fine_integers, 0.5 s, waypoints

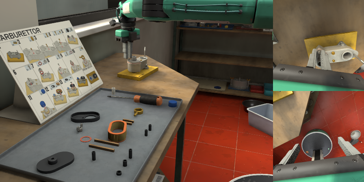R 487 -117 259, 0 0 -100, 0 -100 0, 110. L 758 145 97, 0 0 -100, -18 -98 0, 13. Base. Camera -62 1171 404, 56 -75 -34, -80 -60 1
48724,-11747,25926,31411,-10,-33,11000,75846,14475,9735,31274,-2881,67,1272,0,0,0

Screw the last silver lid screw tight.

48730,-11774,25872,31404,-14,-31,11000,75490,14341,9330,29623,10400,84,1272,-6,2,0
